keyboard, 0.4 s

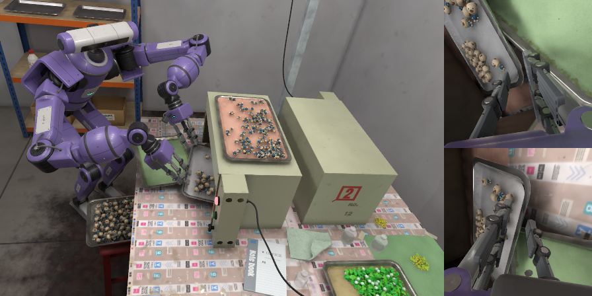R -39 872 909, 67 74 -4, -74 68 4, 31. L -19 868 1144, 50 80 -33, -72 60 35, 28. Camera 941, 8 61 79, 99 -13 0

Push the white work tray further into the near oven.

R> d18 f19 s1 L> d13 f21 s8 x3
